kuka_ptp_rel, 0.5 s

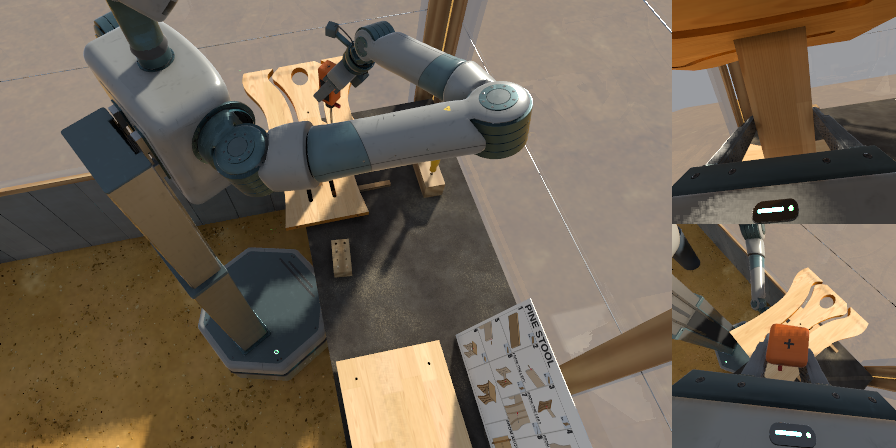R joints 106 43 -106 134 107 -46 -20, 406 -39 1256, -13 55 -82, 98 21 -2, 42. L joints 1 35 -73 92 70 49 -47, 419 80 883, 87 -49 1, -49 -87 -1, 100. Torso joints 935. Base. Camera -110 -730 2099, 29 39 -88, 75 -66 -5

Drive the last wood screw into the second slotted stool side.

R: PTP_REL {A1 0.04, A2 -16.59, A3 -1.01, A4 -6.66, A5 -13.82, A6 4.95, A7 25.27}
R: GRIP(31.7)
L: GRIP(89.6)
